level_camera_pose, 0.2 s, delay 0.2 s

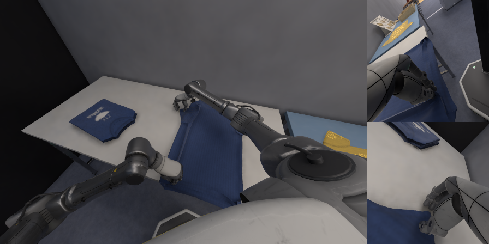R -18 622 676, 0 100 0, -94 0 33, 34, tips 15 27 134, 24 77 136, 6 77 135, -11 76 132. L -45 589 182, 0 100 0, -99 0 13, 0, tips 18 -45 134, 27 -54 136, 8 -50 135, -11 -52 132. Base. Head -22 48. Camera 642, 0 75 67, 100 0 0
R495656419500600500406500533034t500500500i500500500m500500500r500500500 L489647295500600500401500513000t500500500i500500500m500500500r500500500 B500500500 E500500

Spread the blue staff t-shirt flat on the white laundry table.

R495656419500600500406500533019t501506500i500488500m500492500r500490500 Lt505461479i491523488m498510494 E501500
